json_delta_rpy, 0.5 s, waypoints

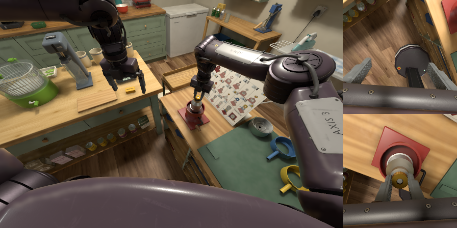R 621 -90 201, 0 0 -100, -44 -90 0, 29. L 461 223 374, 0 0 -100, 0 -100 0, 110. Base. Camera 129 10 690, 58 7 -81, 12 -99 0

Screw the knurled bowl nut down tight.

{"right": {"position": {"x": -0.3, "y": 0.2, "z": 0.3}, "rotation": {"roll": 0.3, "pitch": -0.2, "yaw": 0.0}, "grip": 0.40}, "left": {"position": {"x": 0.2, "y": -0.1, "z": -0.2}}, "base": {"forward": 0.0, "left": 0.1, "turn_left": 0.0}}
